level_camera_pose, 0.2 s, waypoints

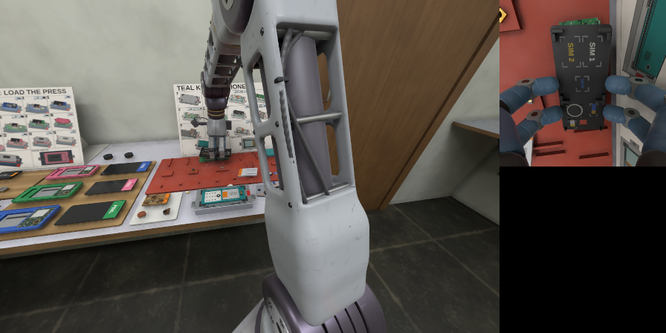R -126 329 589, -6 100 4, -7 -5 100, 47, tips 18 -32 131, 18 31 131, -18 31 130, -18 -31 131. Base. Head -41 34. Camera 368, 0 56 83, 100 0 0
R468582397494600504493495600047t500500500i500500500m500500500r500500500 B500500500 E500500

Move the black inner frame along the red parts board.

R452582395495600503488497599032t500503499i500495499m500495499r500505499
